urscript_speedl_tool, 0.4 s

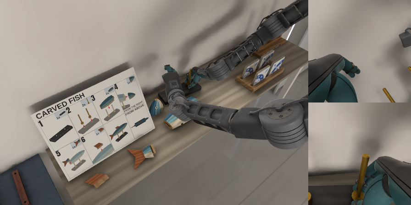R 182 875 906, -42 91 -6, -12 0 99, 16, tips 15 30 124, 24 61 125, 6 62 124, -10 43 56. L 72 739 779, -15 70 69, 15 71 -69, 96, tips 15 12 123, 24 -106 124, 6 -106 125, -10 -40 66. Base. Camera 1716, 0 75 66, 100 0 0

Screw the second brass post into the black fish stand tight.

speedl(in_tool([-0.007, -0.006, -0.002, -0.35, 0.00, 0.77]), a=5) # right
rq_move(211) # right
set_thumb([-0.007, -0.038, 0.010]) # right
set_index([0.005, 0.024, 0.008]) # right
set_middle([0.000, 0.017, 0.006]) # right
set_ring([0.000, 0.000, 0.000]) # right
speedl(in_tool([0.000, 0.000, 0.000, 0.00, 0.00, 0.00]), a=5) # left
rq_move(0) # left
set_thumb([0.000, 0.000, 0.000]) # left
set_index([0.000, 0.000, 0.000]) # left
set_middle([0.000, 0.000, 0.000]) # left
set_ring([0.000, 0.000, 0.000]) # left
set_base([0.000, 0.000, 0.000])
